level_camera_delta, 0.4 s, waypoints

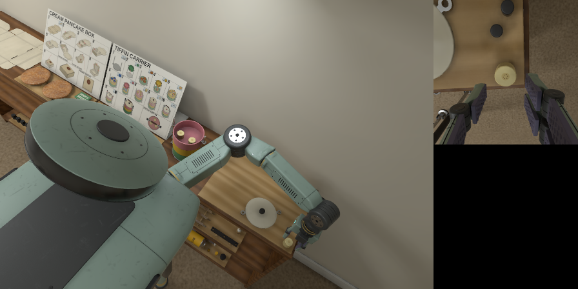R 431 953 309, 0 100 1, 82 0 -57, 46. Base. Camera 1037, 12 79 60, 99 -15 0

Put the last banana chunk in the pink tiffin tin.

R500549502500500500500 B500500500
